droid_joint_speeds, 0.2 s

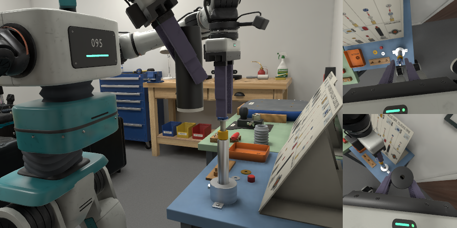R joints 137 51 -109 123 -75 67 -139, 444 -135 1131, 43 25 -87, 50 -86 0, 49. L joints 103 14 -89 83 -78 95 -118, 472 25 1033, 0 0 -100, -12 -99 0, 35. Torso joints 368. Base. Camera 580 -641 1167, -34 92 -20, 94 33 -4

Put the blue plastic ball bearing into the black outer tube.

[-0.01, -0.02, 0.00, -0.02, 0.00, 0.00, 0.00, 0.69, 0.18, 0.06, 0.13, -0.12, 0.14, 0.23, -0.12, 0.72, -0.001, 0.000, 0.000, 0.00]
